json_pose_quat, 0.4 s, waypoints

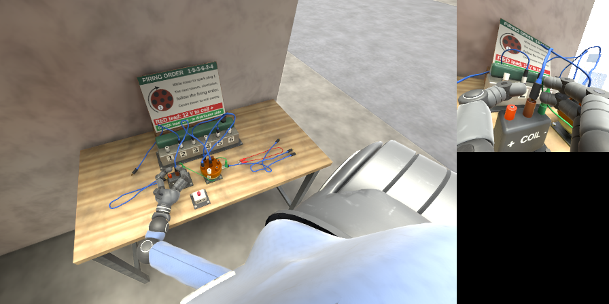R 706 -198 124, 69 -70 21, -73 -65 23, 26, tips 0 -23 159, 15 28 161, -15 23 160. Base. Head -38 50. Camera 114 -51 900, 50 -40 -77, -62 -78 0
{"arm": {"position": [0.706, -0.198, 0.124], "rotation": [0.382, 0.606, -0.173, 0.676], "gripper": 0.026, "thumb": [0.000, -0.023, 0.159], "index": [0.015, 0.028, 0.161], "middle": [-0.015, 0.023, 0.160]}, "base": [0.000, 0.000, 0.000], "head": [-0.669, 0.869]}

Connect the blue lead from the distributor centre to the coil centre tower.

{"arm": {"position": [0.705, -0.200, 0.128], "rotation": [0.310, 0.638, -0.223, 0.669], "gripper": 0.021, "index": [0.015, 0.022, 0.161], "middle": [-0.015, 0.021, 0.160]}}
